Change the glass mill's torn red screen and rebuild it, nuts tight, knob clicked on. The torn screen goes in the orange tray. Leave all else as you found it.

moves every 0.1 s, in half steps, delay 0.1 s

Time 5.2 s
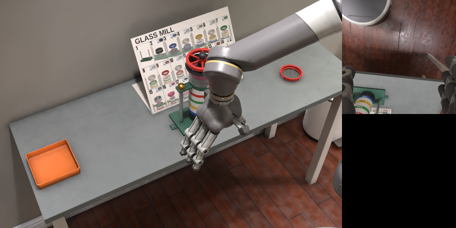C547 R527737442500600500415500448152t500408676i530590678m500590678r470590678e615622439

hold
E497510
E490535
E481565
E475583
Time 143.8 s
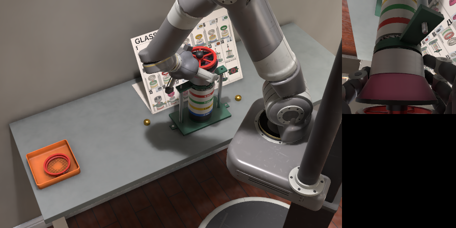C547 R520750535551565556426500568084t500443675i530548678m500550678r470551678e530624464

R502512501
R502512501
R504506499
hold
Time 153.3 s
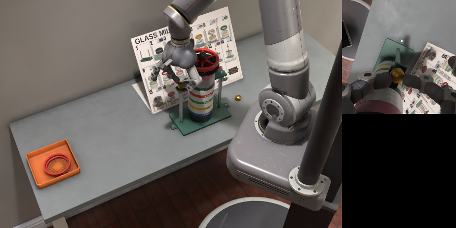C547 R503758527500600500424500565017t500476658i530594676m500516660r470595677e553618479

R500504500500508500500
R500502500500512500500
R500502500500520500500
R502502501500526500500
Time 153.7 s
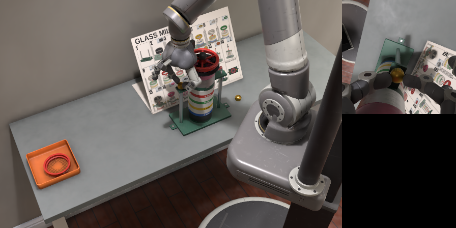C547 R503759527500600500430500571017t500476658i530594676m500516660r470595677e552618479

R500502500500524500500
R500502500500522500500
hold
R501502498500504500500
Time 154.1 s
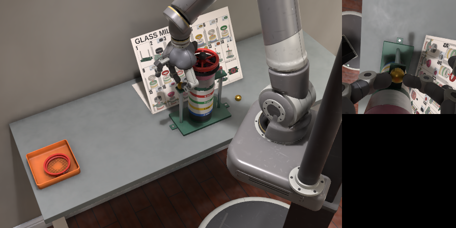C547 R503759527500600500443500582017t500476658i530594676m500516660r470595677e552618479

hold
hold
Rt500503499m500495498
R500504500500502500500t500500501m500499500
Rt500498500m500502500
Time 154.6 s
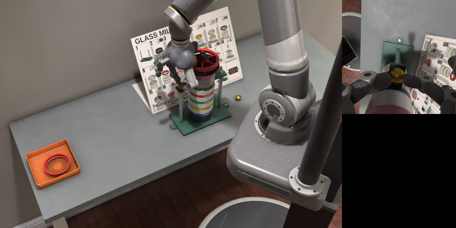C547 R503759527500600500444500583017t500476658i530594676m500516660r470595677e552618479

R501502498t500497500m500503500
R499500497504498495500t500495500m500505500
R495498496506498489500t500492500i500509496m500511500r500508496
R489496494510500484500t500487502i500519490m500517501r500517491
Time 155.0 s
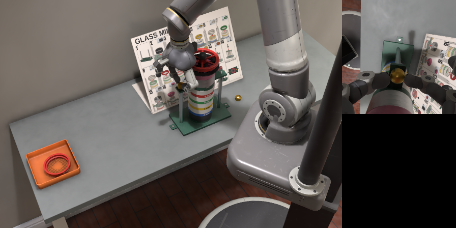C547 R503759526502600502444500583024t500473658i530595676m500520660r470595676e552618479

R489496494512500483500t500486510i500520489m500522513r500517490
R489494494512500483500t500487512i500517489m500517513r500516490
R490496492513500481500i500512491r500512491
R488500492513500481500i500508493r500512491
